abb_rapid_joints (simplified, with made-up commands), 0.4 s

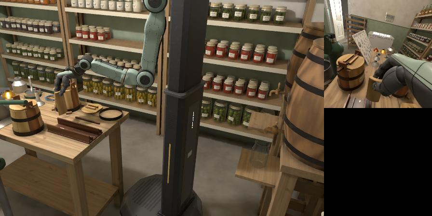R joints -30 1 107 -8 -61 44, 564 289 212, 13 40 -91, 99 -10 9, 5, tips 19 42 148, 30 66 150, 8 68 149, -14 51 67. Torso joints 823. Base. Camera -713 1124 837, 49 -75 -45, -83 -56 3
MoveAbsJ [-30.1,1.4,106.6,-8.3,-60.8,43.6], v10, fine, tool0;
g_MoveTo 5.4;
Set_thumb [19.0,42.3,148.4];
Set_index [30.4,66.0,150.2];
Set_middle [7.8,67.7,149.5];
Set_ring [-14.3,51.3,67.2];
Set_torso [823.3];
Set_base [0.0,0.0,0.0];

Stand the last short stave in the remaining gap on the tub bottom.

MoveAbsJ [-33.8,5.1,101.6,-24.7,-65.2,65.8], v200, fine, tool0;
g_MoveTo 0.0;
Set_thumb [21.2,59.8,142.6];
Set_index [28.7,57.0,147.0];
Set_middle [7.1,60.7,146.8];
Set_ring [-14.3,51.3,67.1];
Set_base [0.1,0.0,0.0];
